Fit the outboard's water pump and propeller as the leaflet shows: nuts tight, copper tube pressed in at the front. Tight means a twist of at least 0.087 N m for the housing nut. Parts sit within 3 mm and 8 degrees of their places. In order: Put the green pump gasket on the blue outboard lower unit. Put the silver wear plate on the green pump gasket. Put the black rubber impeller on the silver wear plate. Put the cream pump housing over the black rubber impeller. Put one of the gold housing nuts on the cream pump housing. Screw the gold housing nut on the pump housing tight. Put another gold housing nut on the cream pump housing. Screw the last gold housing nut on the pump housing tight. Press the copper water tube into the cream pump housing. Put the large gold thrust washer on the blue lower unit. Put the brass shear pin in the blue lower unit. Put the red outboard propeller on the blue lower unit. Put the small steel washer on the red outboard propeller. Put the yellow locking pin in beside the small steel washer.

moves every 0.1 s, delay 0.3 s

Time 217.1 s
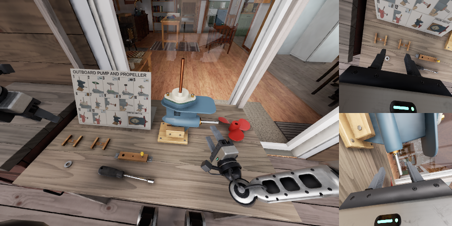C545 R539600323485507599505400508060e610557269 L393573316503594534600500491052e368542232 E505545

R530502516476515517500
R529503515478516517500
R528503514479517517500
R527503514480518517500
R526504513480519517500
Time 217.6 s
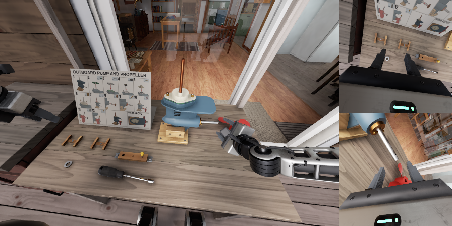C545 R556601333494550587539421548060e619541261 L393573316503594534600500491052e368542232 E505545

R524504513481519517500
R523505512481519516500
R523505512481519516500
R522506512482519515500
R520507511483518514500
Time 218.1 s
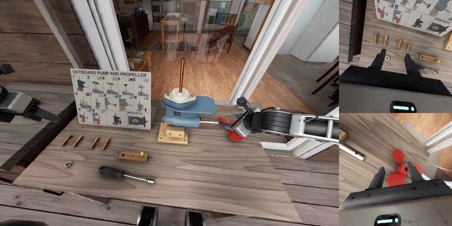C545 R571603341499577564576459550060e620533260 L393573316503594534600500491052e368542232 E505545

R515511508486514511500
R509513505490510508500
R504509502495505504500
R502503500
R500501499500500500500
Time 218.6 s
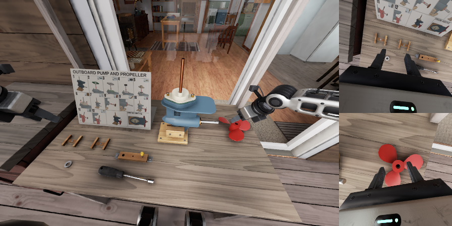C545 R582607347493592537596495529060e617531266 L393573316503594534600500491052e368542232 E505545

R500500500
R500500500
hold
hold
R501510500
R501519501499500499500
